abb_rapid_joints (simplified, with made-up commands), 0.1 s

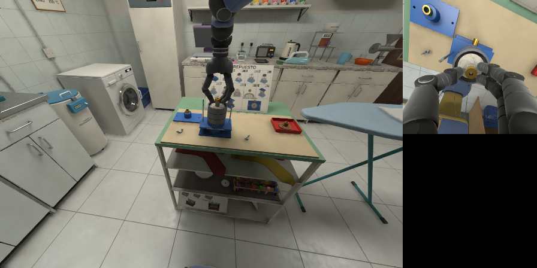R joints 149 5 -142 101 -37 51 -104, 741 -4 196, 0 -1 -100, 25 -97 1, 29, tips 0 -26 177, 15 25 178, -15 25 178. Torso joints 458. Base. Camera 140 7 465, 77 8 -63, 11 -99 0
MoveAbsJ [149.1,5.1,-142.5,100.5,-37.4,50.7,-103.6], v10, fine, tool0;
g_MoveTo 28.5;
Set_thumb [0.0,-25.8,176.8];
Set_index [15.2,25.0,178.0];
Set_middle [-15.2,25.5,178.2];
Set_torso [457.7];
Set_base [0.0,0.0,0.0];

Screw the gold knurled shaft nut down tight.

MoveAbsJ [150.9,3.6,-145.9,101.3,-31.1,51.2,-127.1], v150, fine, tool0;
g_MoveTo 18.6;
Set_thumb [0.0,-20.5,176.9];
Set_index [15.2,20.9,177.5];
Set_middle [-15.2,20.3,178.2];
